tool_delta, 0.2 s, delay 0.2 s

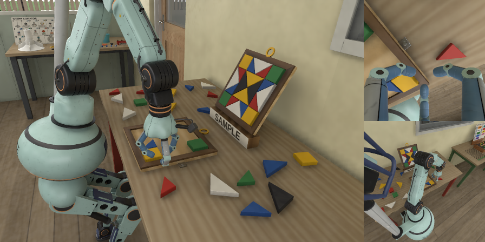R -51 449 612, 0 100 0, -66 0 -76, 38, tips 0 -27 133, 23 14 132, -23 13 132. Base. Camera 1323, 1 47 88, 100 -2 0

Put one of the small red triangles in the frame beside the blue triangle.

R565536521500501486501t500500500i500500500m500500500 B500500500
